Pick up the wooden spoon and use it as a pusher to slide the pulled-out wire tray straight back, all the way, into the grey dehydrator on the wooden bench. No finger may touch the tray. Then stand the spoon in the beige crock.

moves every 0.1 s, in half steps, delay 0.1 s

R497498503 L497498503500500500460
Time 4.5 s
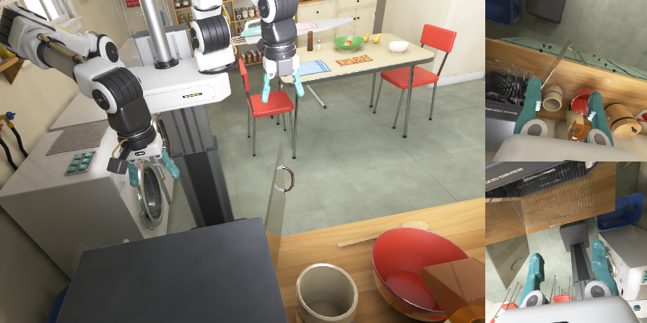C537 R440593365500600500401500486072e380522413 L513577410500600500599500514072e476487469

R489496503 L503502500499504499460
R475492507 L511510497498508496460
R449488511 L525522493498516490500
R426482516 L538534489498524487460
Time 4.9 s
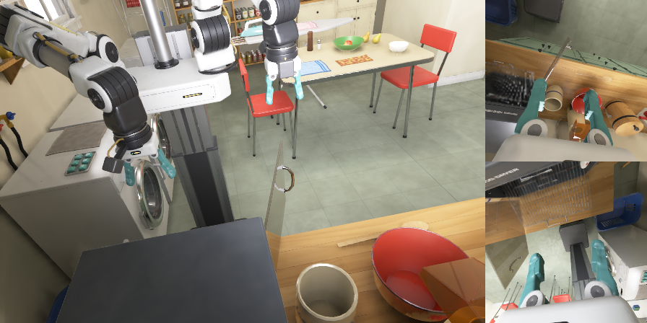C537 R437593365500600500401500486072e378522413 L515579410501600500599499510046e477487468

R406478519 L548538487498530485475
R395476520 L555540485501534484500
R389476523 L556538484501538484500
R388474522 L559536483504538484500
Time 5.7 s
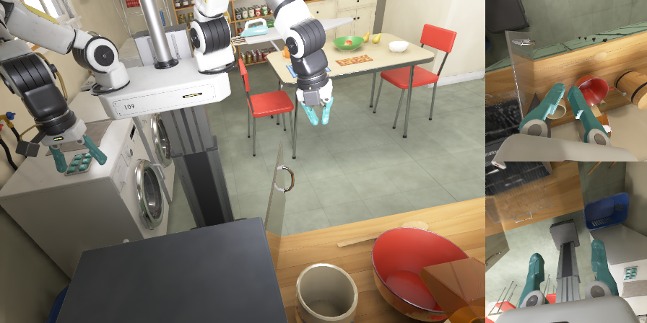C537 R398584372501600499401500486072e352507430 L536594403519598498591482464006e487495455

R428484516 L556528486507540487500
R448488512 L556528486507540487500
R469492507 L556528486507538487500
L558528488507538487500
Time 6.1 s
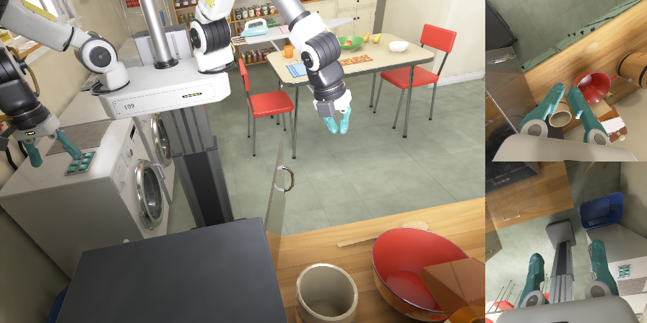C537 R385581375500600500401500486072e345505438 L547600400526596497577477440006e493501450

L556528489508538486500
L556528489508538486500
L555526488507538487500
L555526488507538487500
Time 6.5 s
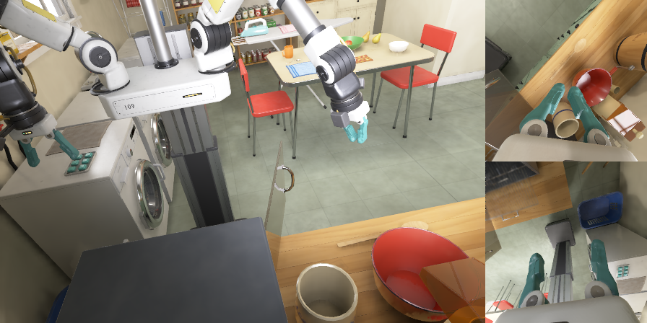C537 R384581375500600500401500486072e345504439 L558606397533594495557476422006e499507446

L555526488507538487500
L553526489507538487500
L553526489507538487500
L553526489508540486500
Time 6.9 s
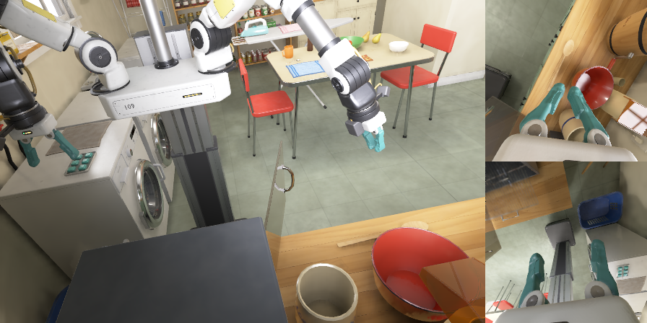C537 R384581375500600500401500486072e345504439 L569611394539592490533476409006e505514445

L553526489508540486500
L552526488506538484500
L552524488505538486500
L551524489505538486500
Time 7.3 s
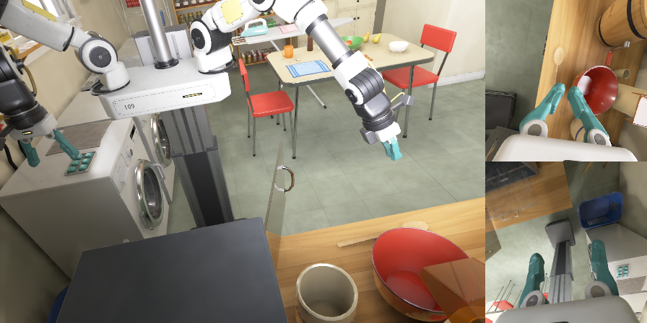C537 R384581375500600500401500486072e345504439 L580617392544589485506480402006e512523444

L549526491506538484500
L546526491506538484500
L545524490506538484500
L545524490505536483500
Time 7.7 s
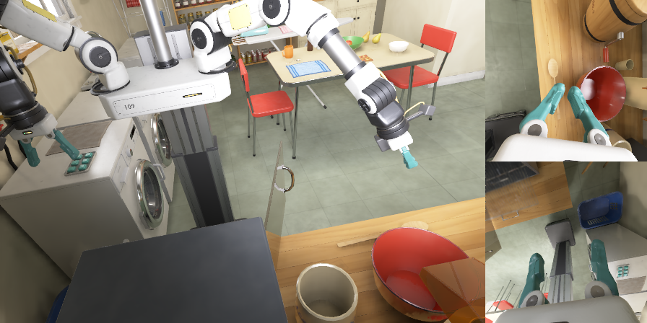C537 R385581375500600500401500486072e345504439 L590623389547585477479485403006e518532446

L542524493505536483500
L541524494506536481500
L537522496505534483500
L531520496504530484500
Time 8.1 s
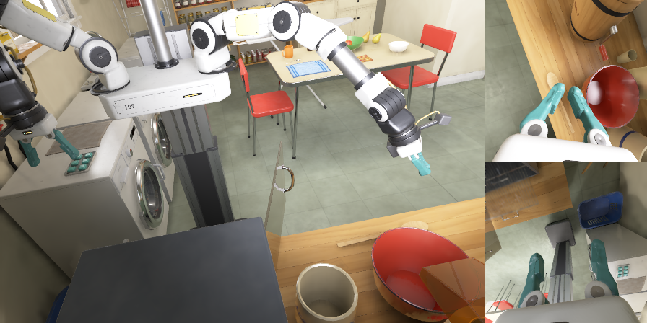C537 R385581375500600500401500486072e345504439 L599628387550581469455493411006e523543449

L524514498504524487500
L515510498502518489500
L508504500501510493500
hold
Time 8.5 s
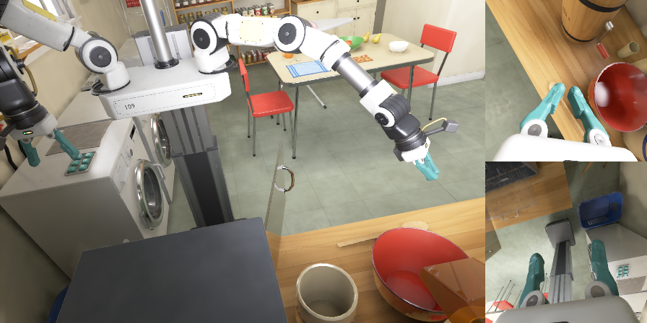C537 R385581375500600500401500486072e345504439 L603631386551578463442500419006e525552452

hold
L497496503
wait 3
R494498503 L496496504
R493498505 L495494506
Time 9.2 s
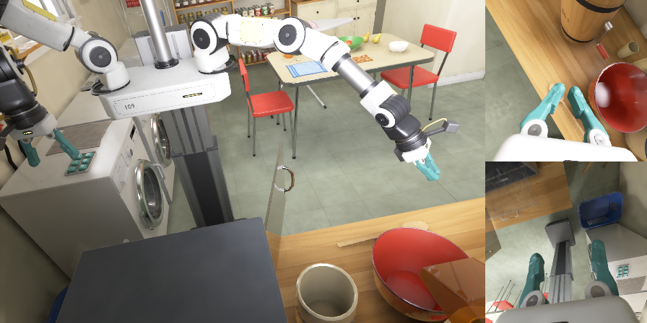C537 R385581375500600500401500486072e345504439 L604631386551578463441500419006e526554452

hold
hold
R497498503
hold
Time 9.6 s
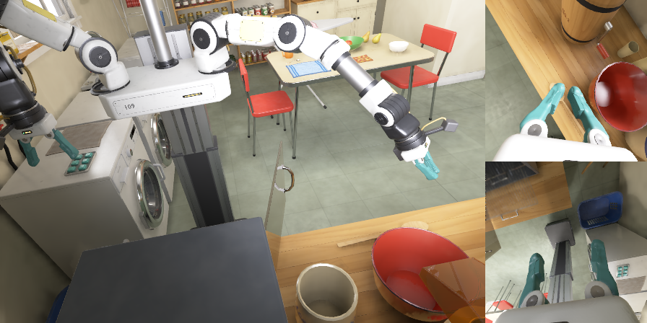C537 R384581375500600500401500486072e344504439 L603631387551578463441500419006e526552452

hold
R497504503e501506499 L496502502e500508500
R497514503e501516499 L496512502e500518500
R497526503e501528499 L497524503e500530500
R497536503e501540499 L497536503e499540499
R499548501e500548497 L499546501e499550499
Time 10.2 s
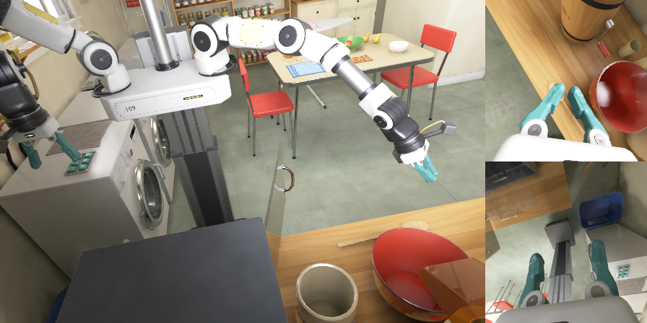C537 R384584375500600500401500486072e345507439 L603634387551578463441500419006e526555452

R497558500e500554494 L499556501e497560497
R496556502e500552494 L499554501e499560499
R497548503e500548497 L496548502e499552499
R497544503e500546497 L497540503e500546500
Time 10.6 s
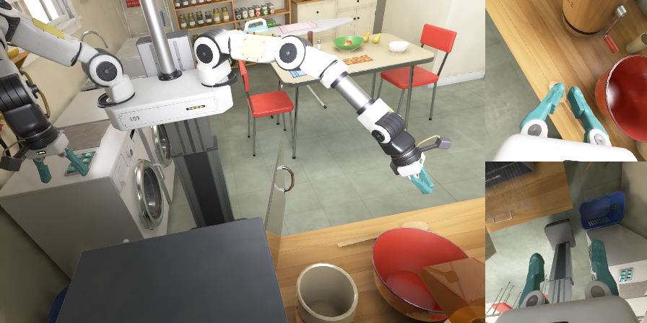C537 R384594375500600500401500486072e345517439 L603645387551578463441500419006e526566452

R497540503e500546497 L497538503e500544500
R497542503e500546497 L497540503e499546499
R497540503e501544499 L496540502e499544499
R497544503e501546499 L496540502e499546499
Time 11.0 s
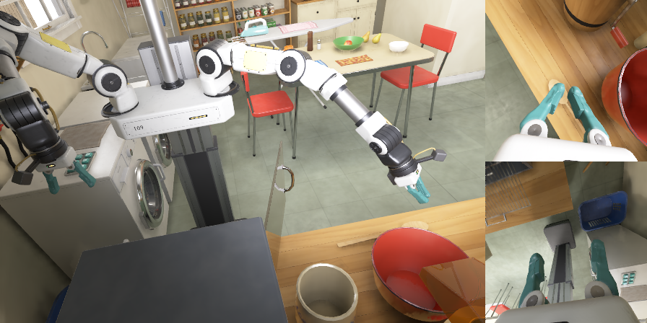C537 R384603375500600500401500486072e344525439 L603654387551578463441500419006e526575452

R496544502e501546499 L499540501e500546500
R497544503e500548497 L499542501e499548499
R497542503e500546497 L497542503e499548499
R497542503e500546497 L497540503e499544499
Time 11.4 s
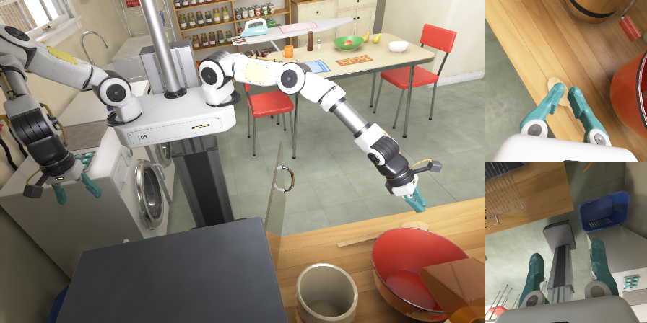C537 R384612375500600500401500486072e344534439 L603662387551578463441500419006e526584452

R496542502e501546499 L497540503e500546500
R499544501e501548499 L499542501e500548500
R499546501e500548497 L499544501e499550499
R499544501e500546497 L497542503e499546499
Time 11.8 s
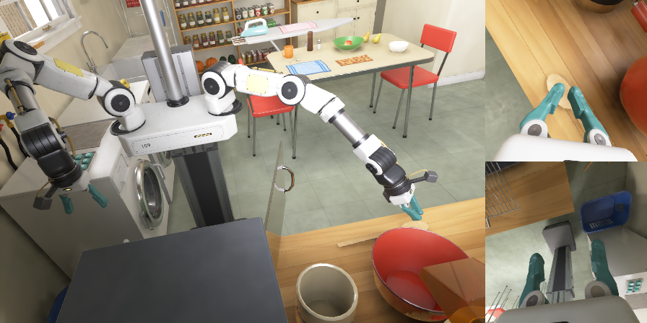C537 R384621375500600500401500486072e344543439 L603671387551578463441500419006e526592452

R497534503e501542501 L496532502e500536500
R497524503e502536504 L496522502e500528500
L499508501e499514499
hold
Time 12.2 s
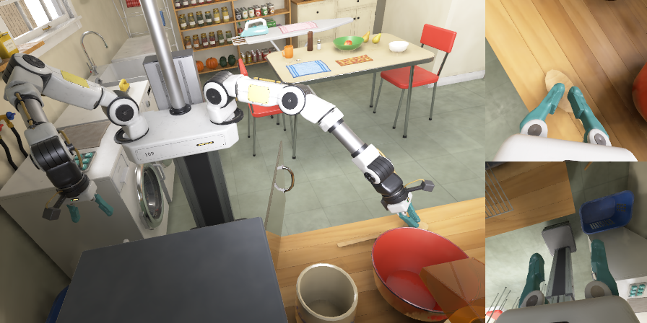C537 R384628375500600500401500486072e345551439 L603679387551578463441500419006e526600452

hold
hold
hold
hold
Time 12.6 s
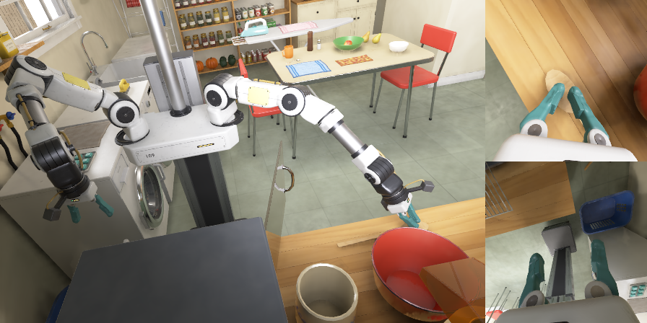C537 R384629375500600500401500486072e345552440 L603679387551578463441500419006e526600452

L496500502500502500500
L493504502
L493508502
L496508502
L497508500
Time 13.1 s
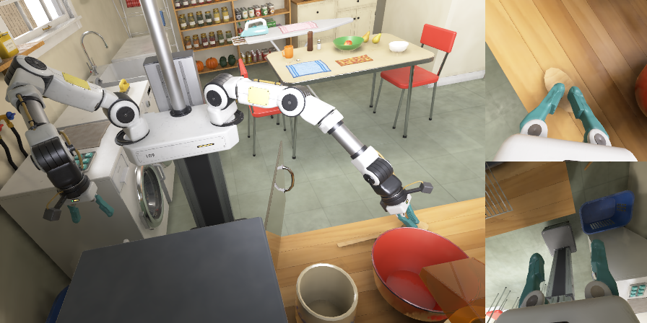C537 R384629375500600500401500486072e345552439 L603680387551578463441500420006e526601452

L496510502
L497510503
L497496503
hold
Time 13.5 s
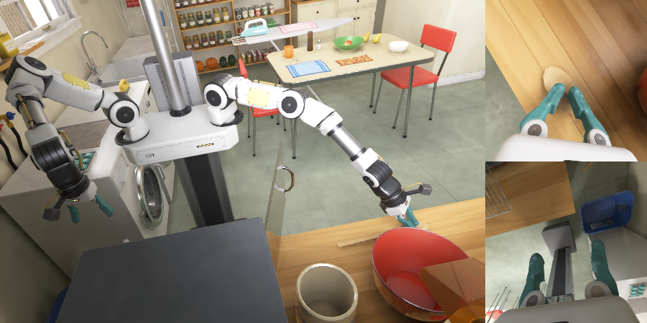C537 R384629375500600500401500486072e345552439 L603681387551577462441500420006e525602452

hold
L499498501
hold
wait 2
L490500502501498501500
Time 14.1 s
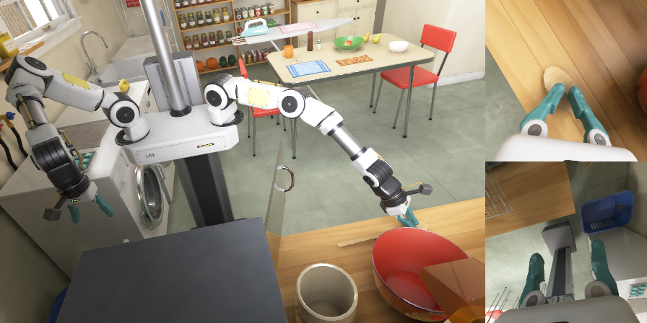C537 R384629375500600500401500486072e345552440 L603681387551578463441500419006e526602452

L477502501502494504500
L459504500505490507500
L445504501507486510500
L436502498509484514500
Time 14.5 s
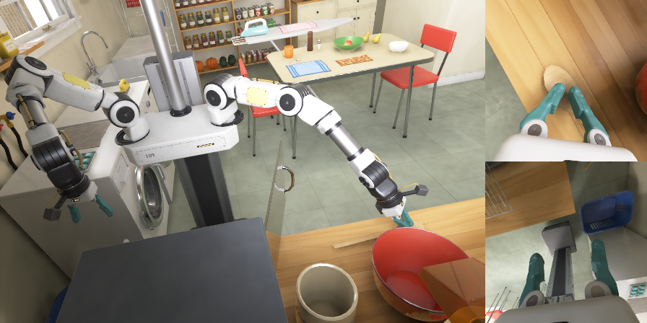C537 R384629375500600500401500486072e345552439 L598682387550580466444500417006e524598450

L431500499509482517500
L429500497509482517500
L429498500509482517500
L429496500509482517500
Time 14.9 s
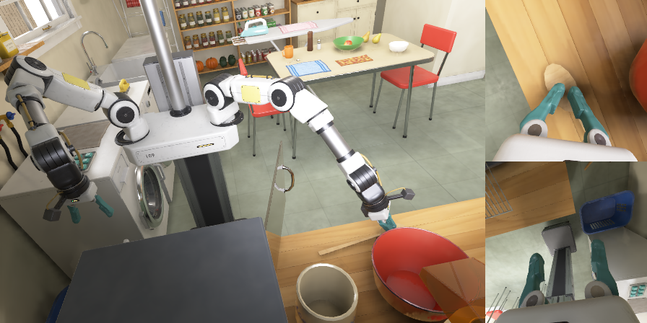C537 R384629375500600500401500486072e345552439 L585682386545586477455500411006e519590444

L431494499506482517500
L429492497506482517500
L431490499506482517500
L428494499506482517500
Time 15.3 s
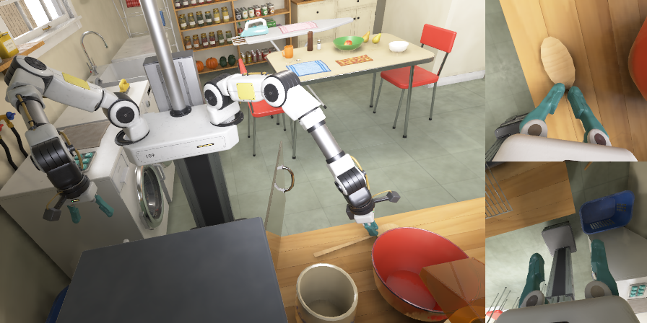C537 R384629375500600500401500486072e345552440 L572681385537592486466500406006e515584441

L431498499506482517500
L433502498505482518500
L443504499505484515500
L456502500503490511500
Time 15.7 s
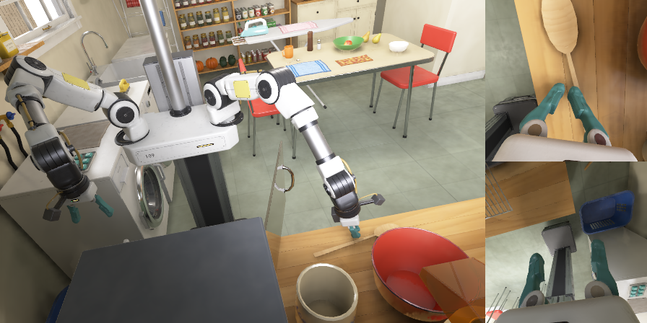C537 R384629375500600500401500486072e345552440 L559681385528596493478500403006e511580439

L467502500502494507500
L482500502
hold
hold
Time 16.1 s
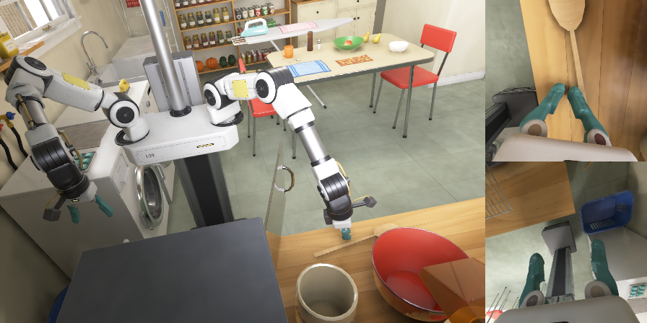C537 R384629375500600500401500486072e345552440 L553682385524597496482500402006e510579438

hold
L504492501500500500522
L511486502499502499500
L531482504497504494500
L551484506495508490500
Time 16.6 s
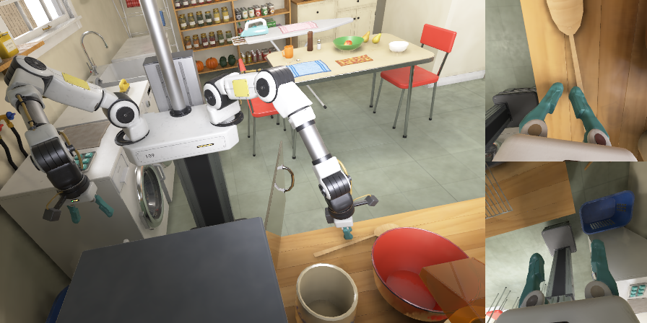C537 R384629375500600500401500486072e345552440 L555680385525597495481500402020e510579438

L578488507495512485500
L595494509494514480500
L605498510492516479500
L608500510493516478500
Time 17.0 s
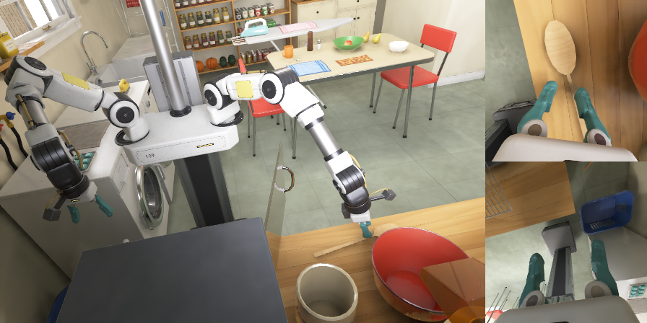C537 R384629375500600500401500486072e345552440 L571679386534593489473499404028e514582441

L606498508493516478500
L601500509492516479500
L581506507494512483500
L560512506495510487500
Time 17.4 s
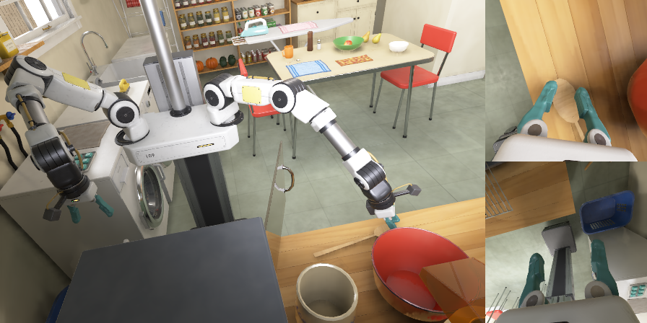C537 R384629375500600500401500486072e345552440 L591679387544588481463499407028e520592445

L533514503497506492500
L514512502
hold
hold
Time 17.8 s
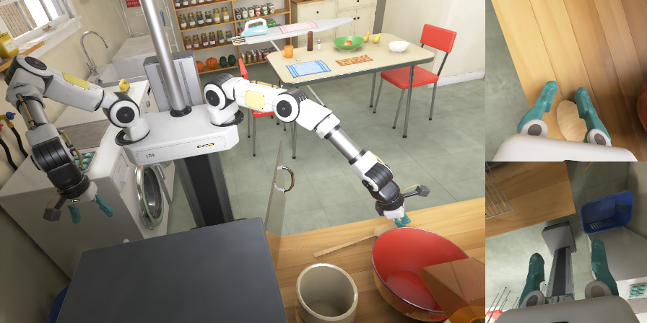C537 R384629375500600500401500486072e345552440 L598682387547585478460499409028e522601446

hold
L497498503
L499500501500500497500
L499502501
L497504500
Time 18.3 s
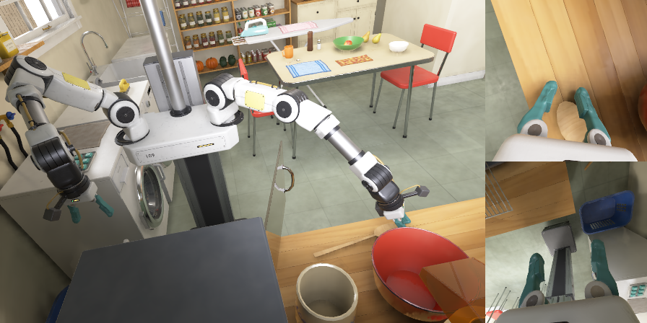C537 R384629375500600500401500486072e345552439 L598683387548585478459500409028e522601446

L496506502
L496506502
L497496503
hold
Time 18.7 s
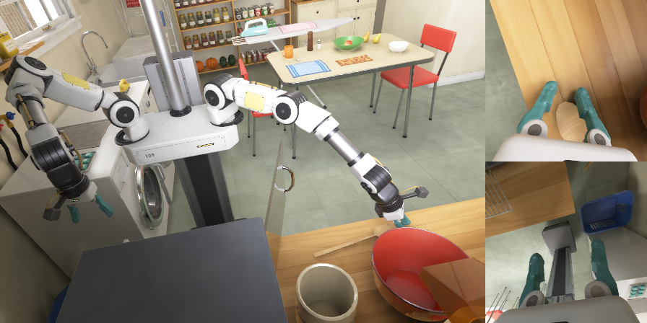C537 R384629375500600500401500486072e345552439 L598683387549584478460500409028e521602446

hold
hold
hold
hold
L490498502501500501500
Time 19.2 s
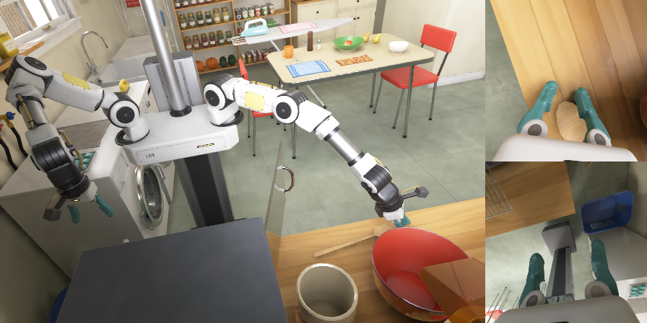C537 R384629375500600500401500486072e345552440 L598683387549585478460500409028e522602446

L482498502503496503500
L469496504505492507500
L459496503503486511500
L451496506503482514500
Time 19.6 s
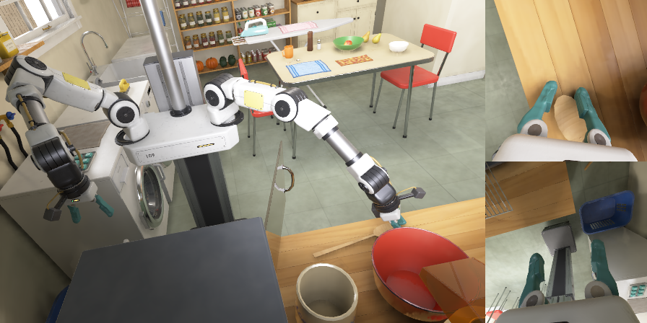C537 R384629375500600500401500486072e345552439 L594683388546587482463500407028e521599445

L446498505505480515500
L444498505506480517500
L441500505506480517500
L442498504504480517500
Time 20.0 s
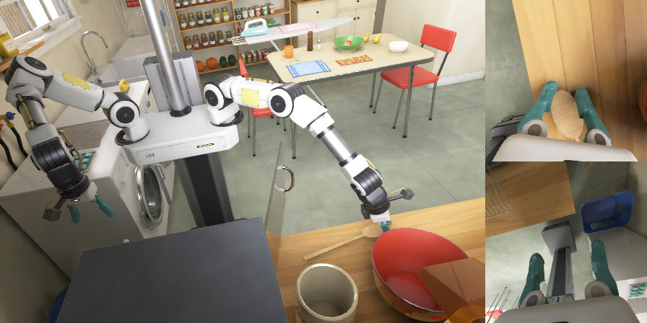C537 R384629375500600500401500486072e345552439 L584683388539592490476500403028e519594443

L442498507504480517500
L444498505502480515500
L444498505502482515500
L451498506502484515500
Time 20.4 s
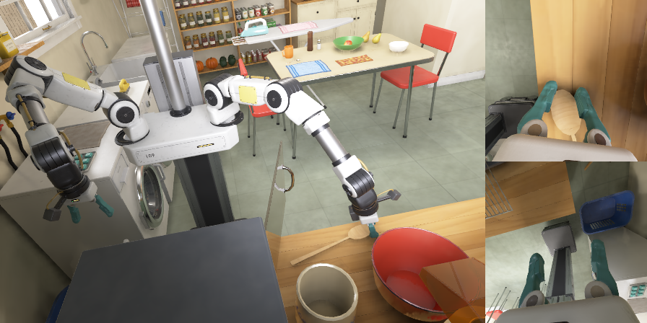C537 R384629375500600500401500486072e345552440 L572684389530595497489500401028e516589441

L459498506501486514500
L469498504499488510500
L478500504499492507500
L487498502
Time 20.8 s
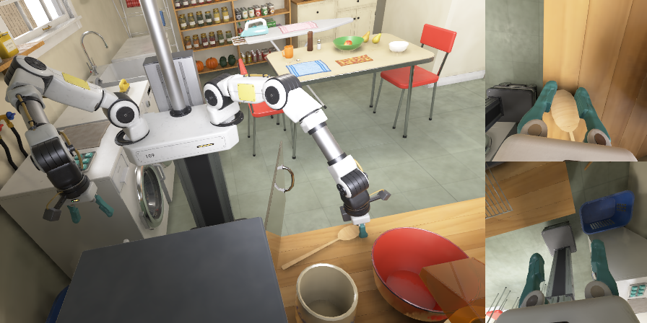C537 R384629375500600500401500486072e345552440 L565684390522597499498500400028e515586441

hold
hold
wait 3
L501498501
hold
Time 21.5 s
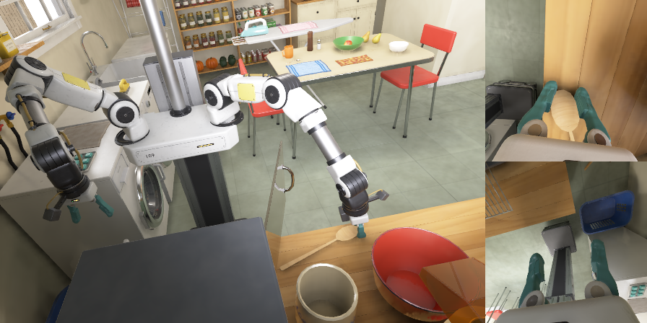C537 R384629375500600500401500486072e345552440 L564684390521598500499500400028e515586441

hold
hold
L496492502501498501529
L493486502500494503500
L487484499498486509500
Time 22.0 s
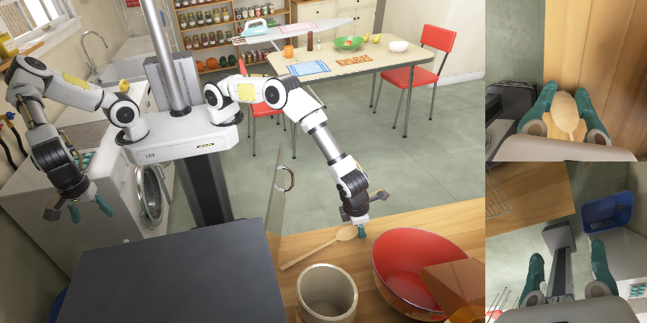C537 R384629375500600500401500486072e345552440 L565683390521598500499500400028e515586441

L482488499496478516500
L477494498495472523500
L476498497495468523500
L474498495495468523500
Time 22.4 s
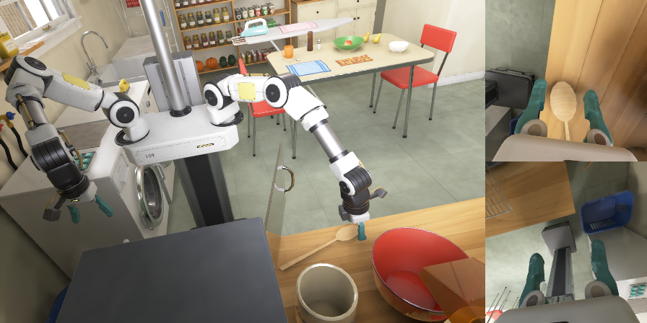C537 R384629375500600500401500486072e345552440 L562681389512599500512499401057e516586442

L473498497495468523500
L474498495494468521500
L476498497494470521500
L482500499496480516500
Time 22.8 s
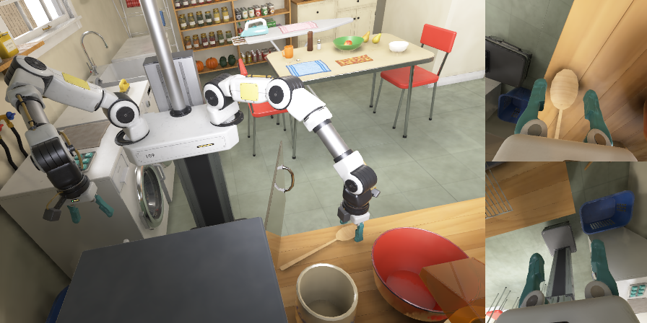C537 R384629375500600500401500486072e345552440 L557682388497600498534499406057e518588443

L489504500496488510500
hold
hold
L499498501500500500500
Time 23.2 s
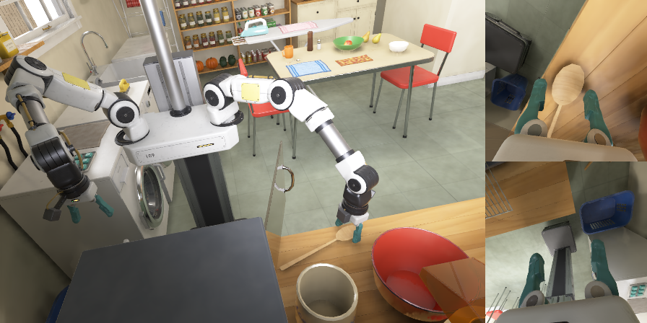C537 R384629375500600500401500486072e345552440 L554682387489599495544500410057e519590444

hold
hold
hold
L497502503
L497506503
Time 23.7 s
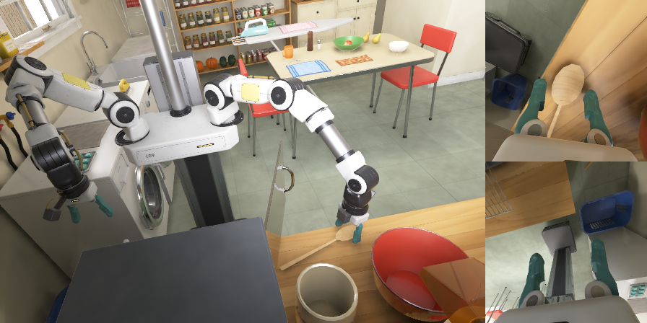C537 R384629375500600500401500486072e345552440 L554683387489599495544500410057e519590444

L499508501
L499508501
L499508501
L499498501
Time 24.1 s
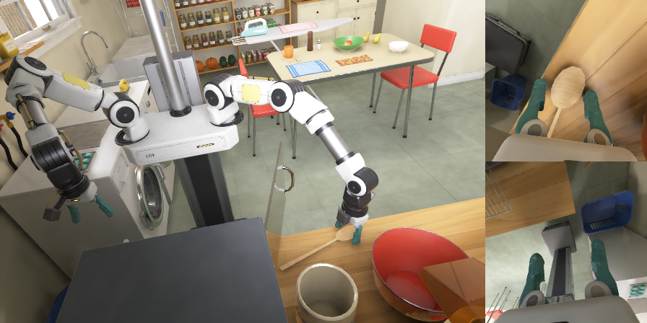C537 R384629375500600500401500486072e345552440 L554684387489599495544500410057e519591444

hold
hold
hold
hold
hold
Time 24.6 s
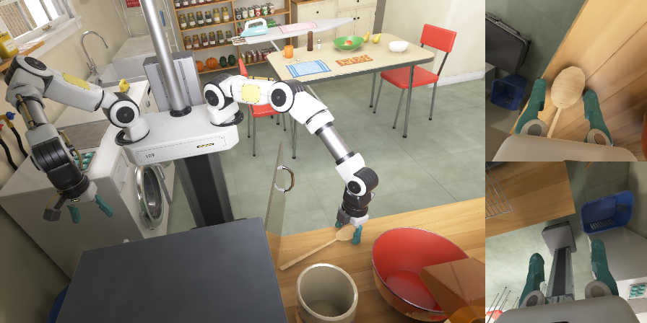C537 R384629375500600500401500486072e345552439 L554684387489599495544500410057e519591444

L499498501500500500460
L499498501500502500460
L497500503500502500460
L497500503500500500460
L497500503500500500490
